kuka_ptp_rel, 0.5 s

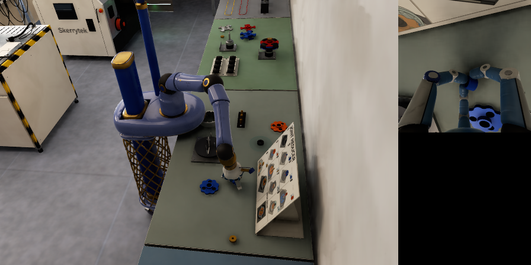R joints 29 66 -43 74 60 68 43, 444 -407 13, 16 20 -97, -60 -76 -26, 11, tips 0 -3 131, 18 9 132, -17 8 131. Torso joints 585. Base. Camera 550 -1479 1249, -18 74 -65, 98 16 -9

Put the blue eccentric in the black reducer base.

PTP_REL {A1 11.40, A2 1.77, A3 8.59, A4 -3.04, A5 9.21, A6 7.62, A7 -0.75}
GRIP(0.0)
